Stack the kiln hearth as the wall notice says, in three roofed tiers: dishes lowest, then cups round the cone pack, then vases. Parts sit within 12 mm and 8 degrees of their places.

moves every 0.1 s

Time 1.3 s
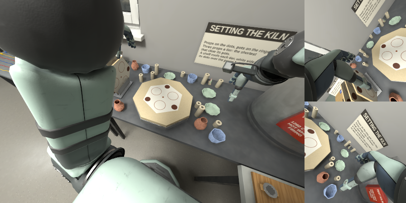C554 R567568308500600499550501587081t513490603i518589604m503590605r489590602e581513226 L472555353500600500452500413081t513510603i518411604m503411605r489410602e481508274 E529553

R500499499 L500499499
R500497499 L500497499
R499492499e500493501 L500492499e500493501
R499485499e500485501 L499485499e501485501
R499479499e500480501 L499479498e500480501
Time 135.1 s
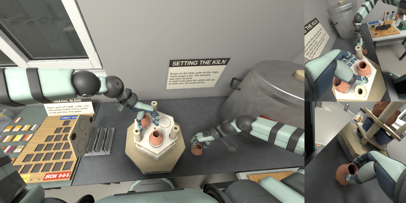C550 R566656296495596474402500520034t512515605i517561606m503561606r489555602e621571258 L493596297512584447417479449059t512497605i518426606m503425605r489427603e409529273 E496549

R493464517t501512498i500495499m500497499 L460494505489474519500r500496499
R489457528t501513498i500493499m500495499r500499500 L459497505490473519500
R485455536t501514497i500491498 L458501507492472518500
R480455539t501515497i500490498m501493498 L457505507493471518500
R476455536t501516497 L458507506494470518500
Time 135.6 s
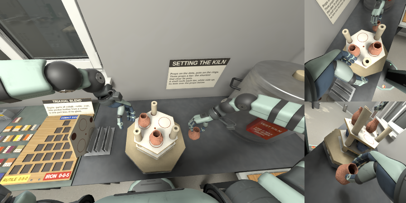C550 R559633313495596474402501520033t513516604i518561606m503561606r489554602e616558267 L471596301515578440465447423059t512497605i517425606m503425605r489425602e408522262 E496549

R473453531 L458508505496470518500
R470451525 L458508504498470517500e504493492
R466451520 L458508504499470517500
R462454512 L458508504500470516500
R458459506 L458508504502470516500
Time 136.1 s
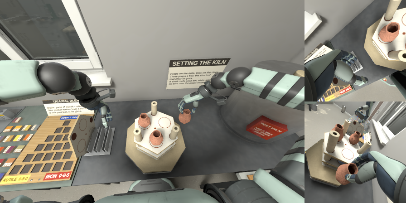C550 R541609325496596474402501520033t513516605i518561606m504561606r489554602e605545276 L449600305523582448529444423059t512497605i517425606m503425605r489425602e410518256 E496549

R453470498e482490514 L458507504504469517500
R448482491e482495516 L459507504505469517500
R453495487 L460507504506470516500
R462502487 L460508504508470516500
R476509490 L459508504510471516500
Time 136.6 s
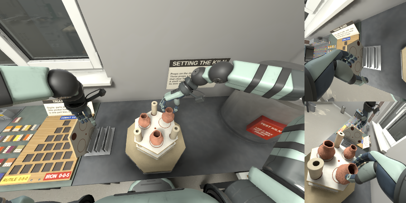C550 R518603320496596474402501520033t513516605i518561606m504561606r489554602e596541283 L427605308519594472581469451059t512497605i517425606m503425605r489425602e415515257 E496549

R488514493 L460507504511471516500
R496513496 L461507503512472516500
R499510498 L463508503513473517500
R500505499 L465511503512475516500
L470513503512479513500
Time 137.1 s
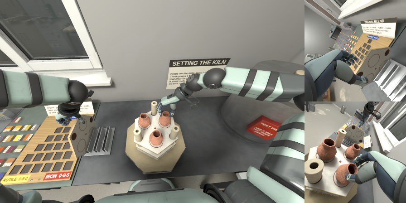C550 R516609319496596474402501520033t513516605i518561606m504561606r489554602e595543285 L406610311498600498600502493059t512497605i517425606m503425605r489425602e420517265 E496549

L477514502510485510500e513508521
L484512500507490507500e512506517
L493506499503495504500
hold
hold
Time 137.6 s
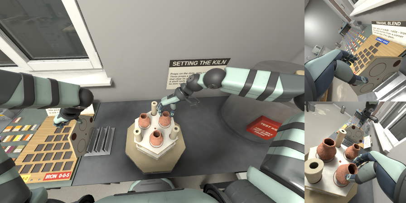C550 R516609319496596474402501520033t513516605i518561606m504561606r489554602e595543285 L400614312488599506599511507059t512497605i517425606m503425605r489425602e424520271 E496549

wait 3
L501500499
hold
Rt502516497
L500499499
hold
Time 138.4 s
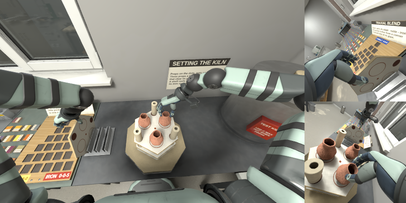C550 R516609319496596474402501520033t513516605i518561606m504561606r489554602e595543285 L400614312488599506599511507059t512497605i517425606m503425605r489425602e424520272 E496549

R501500499501500500500t501508499i500495499m500497499 Lt500497500i500502500m500504500r500504500
R502502499503500500500t499500500i500499500m500500501 L500499499t500493500i500506500m500507500r500508500
R502502499504500500500t499500500i500501500m500501500r500501500 L500498499t500490500i500509500m500510500r500510500
R500499499t499500500 L500497499t500489500i500510500m500511500r500511500
R500497499t500499500i500501500m500501500r500502500 L500504499t500489500i500511500m500511500r500511500
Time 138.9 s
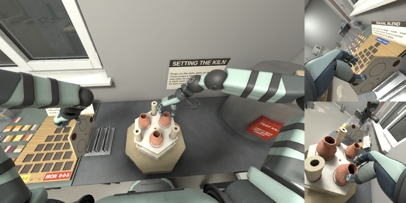C550 R517610319496597477402500520036t513514605i518562606m504563606r489555602e596543285 L400614312488599506599511507041t512488605i517434606m503435605r489435602e424520271 E496549

R500496499i500501500m500501500r500502500 L500516499t500490500i500511500m500511500r500511500
R500493499t500496500i500505500m500505500r500506500 L500523499t500490500i500511500m500511500r500511500
R499488499t500493500i500508500m500508500r500512500 L500522499501499499500t500490500i500509500m500511500r500510500
R500486499t500491499i499510499m500510499r500513501 L500516499t500490500i500507500m500505500r500505500
R500486498t500492499i499509499m500508499r500514500 L500509498500500500500t500496500i500505500m500504500r500504500
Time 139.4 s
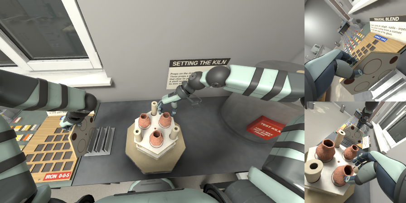C550 R517605319496597477402500520050t512508605i518570606m503570606r489566602e596541283 L400623312489599506599511507011t512473605i517449606m503450605r489450602e424525277 E496549

R500488498t500495500 L500504499i500503499
R500492499t500498500i500502500 Lt501493497i500506498m500504499r500506500
R500495499r500502500 Lt502485495i500509497m500505498r500506500
Lt502483493i500509496m501505497r501503499
Lt502483493r501504498
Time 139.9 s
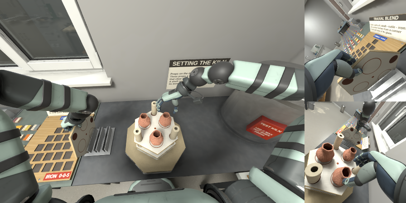C550 R517601319496597477402500520059t512503604i518575605m503575605r489575602e596540282 L400624313489599506599511507004t513470604i518454605m503453605r489453603e424526278 E496549

Lt502484494i499507497r501505498
Lt502483493i499509497r500504498
R500494499499500500500t500504500i500496500m500496500r500496500 Lt503474488i498514494m500507497r501505498
R501483499498501499500t500508500i500492500m500493500r500493500 Lt504471486i499515493m500508497r501506497
R502479499494505499500t500506500i500493500m500490500r500490500 L500495499t504471485i500516492m500509496
R504484499488509499500t500505500i500495500m500495500r500495500 L500487498
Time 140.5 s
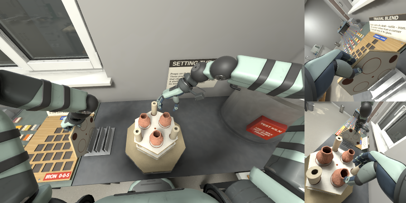C550 R517596319496596473403502523047t513509604i518568605m503568605r489569602e595538281 L400624313489599506599511507003t513470604i518454605m504453605r490453602e424525278 E496549

R507490500481513499500t500505500i500495500m500495500r500495500 L499476498
R509494499477516499500 L500465499
R511496499474518499500t500500501i500499500m500499500 L503459499500499499500
R511497498473519499500t501508499i500495499m500498499 L506461501501499497500
R511498498473519498500t500501500i500499500m500499500e506516507 L511465505501500492500
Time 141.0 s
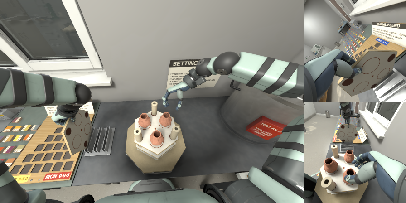C550 R521592318484577438414519546037t513514605i518564605m504564605r489564602e597542283 L401608313491599506599509508003t512469604i514453605m503454605r490455602e425517267 E496549

R511498499473519498500t500506499i500497500m500498500 L518465511501501484500
R511499499473519499500t500498500i500502500m500501500 L524463515501501477500i503519492m500506497r500501500
R510499497473518499500m500501500 L527462515502501474500
R511500496474518498500i500502500 L528463514502501472500t501472486i502519491
R511501496474519498500 L528465513502501471500
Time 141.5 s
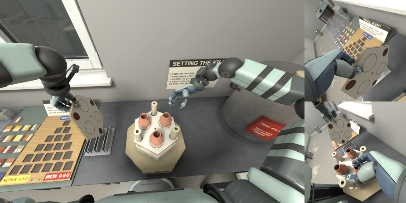C550 R526591317460540418433549556036t513515604i518563605m504564605r489564602e602551283 L415590320531595509595468506003t515469604i516453605m503455605r490457601e419513255 E496549

R511503496473519499500 L529467512503501471500t500472485i500518491m501506497r500503499
R511504496473518499500 L529469510503500471500i499516492
R511505496473519498500 L530471506502500471500
R510506495473519498500 L531474502502501471500
R510506494473519498500 L535478497503501471500i502518492r501504498
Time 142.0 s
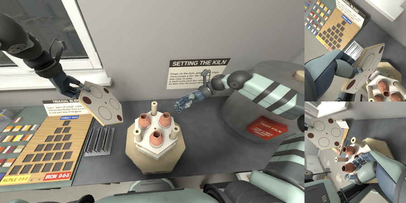C550 R531592316432502427454577544036t513515604i518564605m504564605r489564602e611563277 L433574326575566511566425503004t513470604i514453605m503454605r489458601e408518252 E496549

R511505494473519498500 L540481491503500471500
R510505493473519499500 L544486484502500474500
R509505493473519499500 L546492480501500479500
R510504494474517499500 L549497479501500484500t500471485i500518492
R509503495477515499500 L551500480501500488500
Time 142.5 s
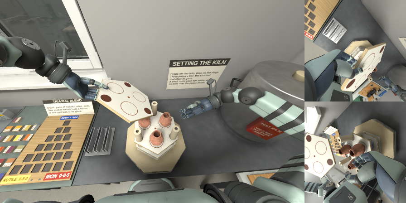C550 R535594315412474461467593515036t513515604i518564605m504564605r489564602e620572265 L458568319594531513531405501004t514470604i517453605m503454605r490458601e390533250 E496549

R507503496482512499500 L550501483501500490500
R504502496488509499500 L546502485501500492500t499471486i498516493
R502501497493506499500 L540502488501500494500
L533502491501500495500
L525501493t499470485i494512495m501506497r501506497
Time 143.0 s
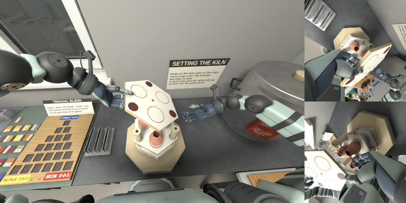C550 R537595314407470480469595500036t513515604i518564605m504564605r489564602e622575258 L480569312597521513521402499004t513471605i523455605m503454605r490456602e390535255 E496549

L517500495500500496500
L509499497
Li498517492
L500498498501500498500
L499499498
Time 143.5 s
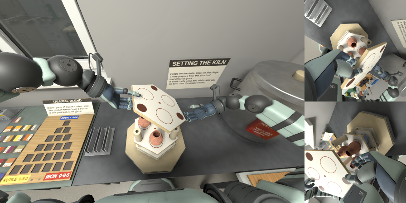C550 R537595314407470480469595500036t513515604i518564605m504564605r489564602e622575258 L485569311597519513520402500005t512470604i515452605m503453605r490456601e391534257 E496549

L499498498501500497500
Lt501472486i501518492m500508497
hold
R495500500498498500500t500503500i500497500m500497500r500496500
R488501503495495501500t500505500i500496500m500496500r500495500 Lt500471486i496515493r501507496
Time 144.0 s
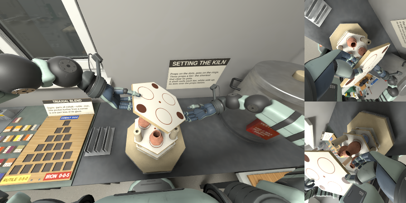C550 R536595314407469479469595499035t513515604i518563605m504563605r489563602e622575260 L485569311597518513519402499005t513471604i522454605m503453605r490455601e391534257 E496549

R483501505494493502500i500496500m500496500r500495500
R480499504493492503500t500504500i500496500m500496500r500495500
R482496501494493502500t500503500i500496500m500496500r500495500 Lt500472486i500518492r501505497
R486494498t500503500i500496500m500496500r500495500
R491494497t500503500i500496500m500496500r500495500
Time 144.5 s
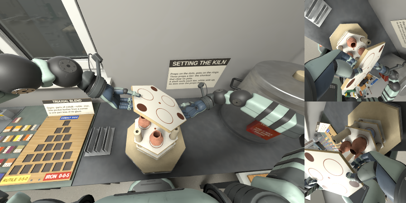C550 R528594316411464472467593485023t513521604i518557605m504557605r489555602e617573270 L485569311597518513519402499005t512470604i516452605m502453605r491457600e391534256 E496549

R495496497t499504500i500496500m500496500r500495500
R497497498i500496500m500496500r500495500
Rt500504500i500496500m500496500r500495500
Rt500504500i500496500m500496500r500494500
Rt500504500i500496500m500496500r500494500
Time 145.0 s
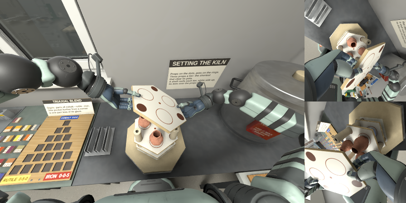C550 R527593316411464472467593486012t513526604i518551605m504551605r489547602e617573270 L485569311597518513519402499005t512470604i516452605m502453605r491457600e391534256 E496549

Rt500502500i500496500m500496500r500495500
Rt500499500i500496500m500496500r500500499
Ri500496500m500496500
Ri500495500m500496500
Rt500503499i500497500m500499500r501499500
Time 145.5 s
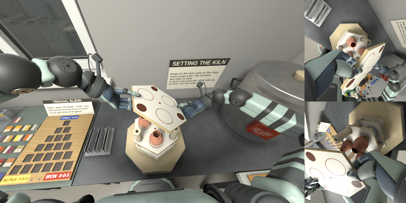C550 R527593316411464472467593486008t513525605i518545606m504545605r489546602e617573270 L485569311597518513519402499005t512470604i516452605m502453605r491457600e391534256 E496549

Rt501509498i500498499m500500499
Rt501515496i500496498m500499499r501499500
Rt502517495i499493497m500497498r500498499 Lt499473486r500504498
Rt501515495i499492496m500496498r500497499
Rt501515495i499491496m500494498
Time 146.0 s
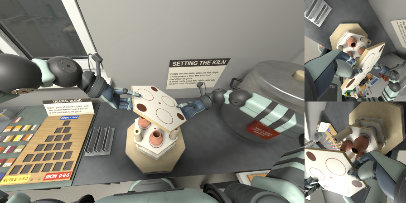C550 R527593316411464472467593486005t513528604i517545605m503546605r489546602e617573270 L485569311597518513519402499005t512469604i516452605m502453605r490457600e391534256 E496549

L499501499500501500500t499484494i501511496m501505498r500502499
R500500498501500498500 L498503498t500499500i500501500m500501500r501500500
R501500498502501495500r500497499 L497506498500502499500t500501500i500499500m500499500r500499500
R500500497503502493500 L494512498499503499500
R500500496503502490500 L492517497499504500500t500501500i500500499m500499500r500499500
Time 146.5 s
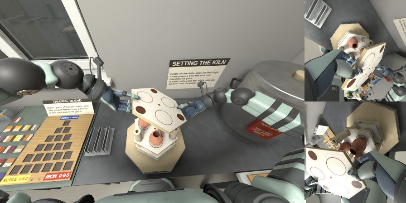C550 R527594315408472473474596489004t513529604i517546605m503545605r489545602e617572270 L484573311598519509519402500009t512471604i516449606m502451606r490455600e390535257 E496549

R500501496504502488500e498493502 L492522497499505501500i500500499m500499500r500499500e495511507
R500501496504502486500e497492503 L492525498499505501500t500505500i499497499m500496499r500496500
R500502495505503485500 L492527499499505502500t500506500i500495500m500492499r500493500
R500502495505503485500 L492527500499506503500i501496500m501493499r500491500
R501503495505503485500 L493526500499506504500i501498500m501495499r500492501
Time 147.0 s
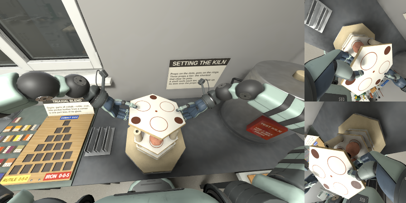C550 R528596314403499476500600498004t513529604i517546605m503545605r489544602e617567270 L480587311597523499523403499023t512477604i516440606m502442605r490444601e389540261 E496549

R501503496504503486500 L495525500500505504500i501501499m502498499r500494501
R501504497504502489500 L496522501500505503500i502503499m502501499r499497500
R501505497503501492500t500513496i499489496m501495497r501497499 L497518501500504503500i502505499r499499500
R501506498502501494500 L498514501500502503500i501506499m500504499r500503500
R500505498 L499510499500501503500r500504500
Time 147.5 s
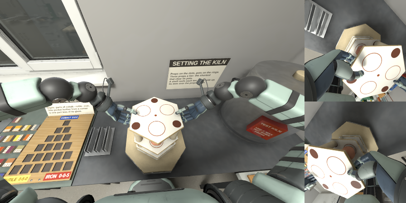C550 R528600313404517480517599503004t513529604i516546606m504545605r490545602e615563271 L479598311596528492528404498024t512477604i518440605m504441605r489441602e391541265 E496549

R500504498 L499505499i500506499m500505499
R500503498500500499500 L498502499500500501500i500506499m500504500
Lm500504500r500502500
L499499498i499505499r500501500
Rt499514495 Li499505499
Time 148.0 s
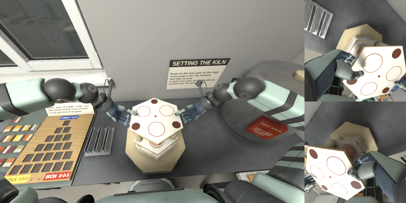C550 R528602313404518480518598503004t513529605i516546606m504545605r490544603e615563271 L478600311595530492530404498021t512477604i518443605m504444605r489444602e392541266 E496549

Lm499503499
hold
Rt499511497i500492497m500495498
R500500499500499500500t500504499i500497499m500498499r500499500 L499502498500499500500m500502500
R501502499500498500500t500499500i500501500m500501500r500501500 L499505496500498500500
R500504499 L500508496m500501500
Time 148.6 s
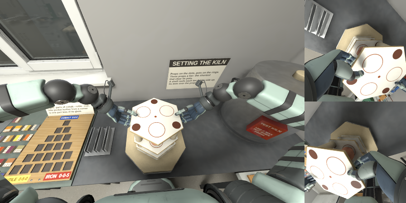C550 R528602313404518479517598503005t513528605i516547606m504546606r489545603e615563272 L478601311595530493530405498020t512477604i518444605m503445605r489444602e392541266 E496549

R500504499500499500500t500499500r500500499 L500508497500499500500
R500504499t500499500i500500499m500500499r500500499 L500507497
R500503499t500497500i500502499m500502499r500502499 L499505498i499503499
Rt500494500i500507499m500507499r500506499 L498503498i499502500
R501500499i500509499m500509499r500507499 Lm500499500
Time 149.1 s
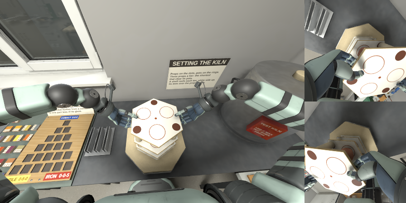C550 R528605313404518478517598504014t513525605i516551605m504551605r489551603e615564272 L478605310595530494529404499018t512477604i517447605m503446605r489444602e391542267 E496549

R505499499t500497500i501507499m500507499r501508499 L495500499i500498501
R508500500t500500499i501502500m500502500r501504500 L492499499i501498500
R513498500t500501500i501499501r500501500 L487498499i501498500
R516496501 L483497498
R516494501 L483495498
